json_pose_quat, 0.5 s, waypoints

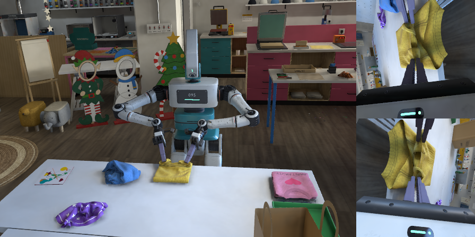R 530 -129 807, 76 28 -59, 62 -1 79, 7. L 530 7 806, 75 -30 -59, -62 0 -79, 6. Base. Camera 2221 260 1725, -92 -16 -35, -16 99 -4
{"right": {"position": [0.530, -0.129, 0.807], "rotation": [0.214, 0.589, 0.670, 0.398], "gripper": 0.007}, "left": {"position": [0.530, 0.007, 0.806], "rotation": [0.209, -0.581, 0.676, -0.401], "gripper": 0.006}, "base": [0.000, 0.000, 0.000]}

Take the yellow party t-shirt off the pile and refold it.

{"right": {"position": [0.526, -0.129, 0.810], "rotation": [0.266, 0.555, 0.652, 0.442], "gripper": 0.004}, "left": {"position": [0.526, 0.008, 0.810], "rotation": [0.259, -0.550, 0.659, -0.444], "gripper": 0.007}}
